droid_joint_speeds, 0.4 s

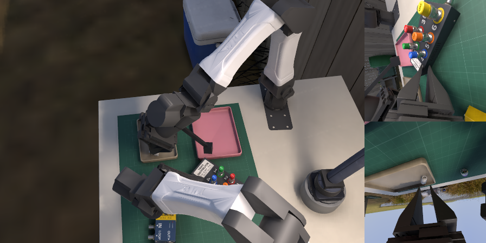R joints 31 7 122 14 112 27, 417 -135 861, 66 -3 -75, 5 100 0, 23. L joints 35 39 88 48 39 7, 305 -34 854, -39 -67 -63, 31 55 -77, 15. Camera 364 369 1719, -2 -56 -83, -100 4 0

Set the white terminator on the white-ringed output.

[0.02, 0.05, 0.14, -0.19, 0.01, 0.02, 0.70, 0.00, 0.00, 0.00, 0.00, 0.00, 0.00, 0.81]
